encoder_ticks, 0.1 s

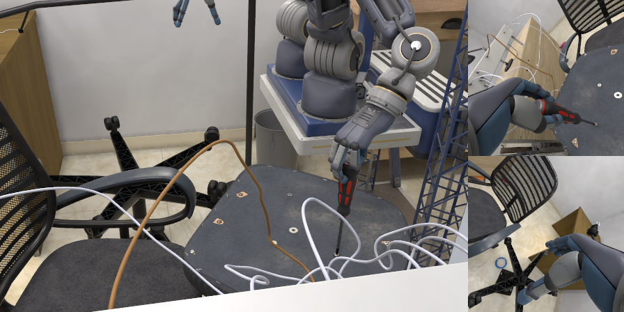R joints -18 -14 11 132 -28 32 50, 521 7 951, 0 0 -100, 100 0 0, 81, tips 13 -10 103, 18 89 104, 3 90 105, -11 90 102. L joints 43 28 -54 116 -102 -58 65, 339 582 848, 4 3 -100, -89 -45 -5, 21, tips 13 -20 104, 19 -52 105, 5 -55 105, -8 -37 47. Torso joints 359. Camera 651 1224 1289, -16 -84 -51, -98 18 1
1843,1889,2172,3548,1726,2413,2612,81,13,-10,103,18,89,104,3,90,105,-11,90,102,2535,2363,1436,3365,884,1389,2783,21,13,-20,104,19,-52,105,5,-55,105,-8,-37,47,359

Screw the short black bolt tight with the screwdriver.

1843,1890,2172,3547,1726,2413,2613,81,13,-10,103,18,89,104,3,90,105,-11,90,102,2643,2435,1508,3227,756,1165,2607,5,12,-42,98,19,-47,103,5,-39,97,-8,-36,47,359
